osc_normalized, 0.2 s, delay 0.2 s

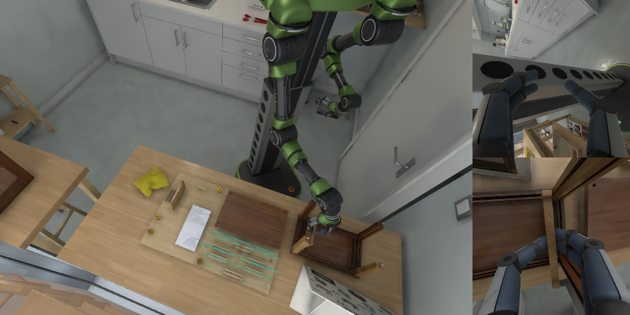R 613 -182 939, 2 -30 -95, -63 -74 22, 6, tips 0 -11 144, 12 11 146, -12 11 147. L -12 189 1022, -84 -21 -50, 42 33 -84, 41, tips 0 30 146, 12 -29 146, -12 -29 147. Base. Camera 787 -696 2038, -50 24 -83, 34 94 6

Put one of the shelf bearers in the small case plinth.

[-0.001, -0.004, -0.018, -0.009, -0.004, 0.007, 1.00, 0.000, 0.000, 0.000, 0.000, 0.000, 0.000, 0.000, 0.000, 0.000, 0.000, 0.000, 0.000, 0.000, 0.000, 0.000, 0.35, 0.000, 0.000, 0.000, 0.000, 0.000, 0.000, 0.000, 0.000, 0.000, 0.000, 0.000, 0.000]
